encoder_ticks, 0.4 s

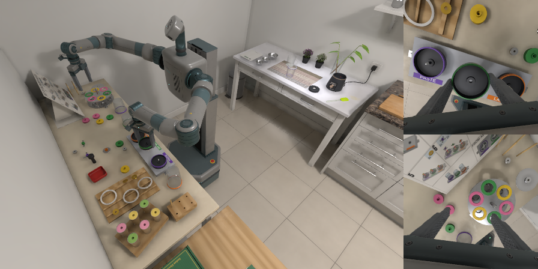R joints 100 64 -85 96 -84 103 -95, 582 -456 208, 0 0 -100, -78 -62 0, 108. L joints 97 45 -99 126 -89 84 -73, 485 196 86, 0 0 -100, 44 -90 0, 92. Torso joints 683. Base. Camera 763 1060 1048, -44 -53 -72, -77 63 0
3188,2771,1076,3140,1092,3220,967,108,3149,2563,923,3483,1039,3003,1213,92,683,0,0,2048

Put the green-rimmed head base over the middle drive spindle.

3188,2771,1076,3141,1092,3219,967,108,3138,2562,917,3484,1025,2996,1216,82,683,0,0,2048
